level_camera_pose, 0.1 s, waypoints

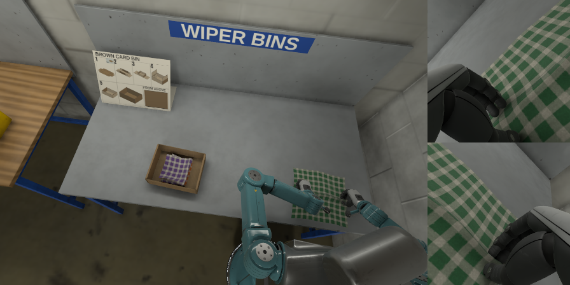R 720 1143 250, 0 100 0, 18 0 98, 10, tips 16 37 123, 21 60 124, 5 62 124. L 496 1142 291, 1 100 1, -18 1 -98, 34, tips 15 -23 125, 21 -73 126, 4 -70 126. Base. Camera 1978, 4 90 44, 100 -5 0
R680786313500600500518500598010t500500500i500500500m500500500 L624785323501600501482501402034t500500500i500500500m500500500 B500500500

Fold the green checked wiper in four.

R680786313500600499518501598003t501508498i500495499m500497500 L624786323500600500482500402036t500501500i500501499m500497500
